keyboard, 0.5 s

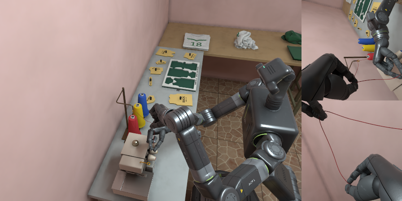R 7 836 601, -22 34 -91, -91 -40 8, 0, tips 15 39 124, 16 55 125, 6 44 67, -10 42 59, -21 40 54. L 4 665 595, -60 79 13, -21 0 -98, 0, tips 15 -42 124, 18 -51 126, 6 -45 63, -10 -43 56, -22 -42 51. Base. Camera 1127, 0 67 74, 100 1 0

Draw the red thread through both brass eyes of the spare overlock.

R> d1 r1 w2 z6 thumb 0 -2 0 index 0 2 0 middle 0 0 3 ring 0 0 3 little 0 0 2
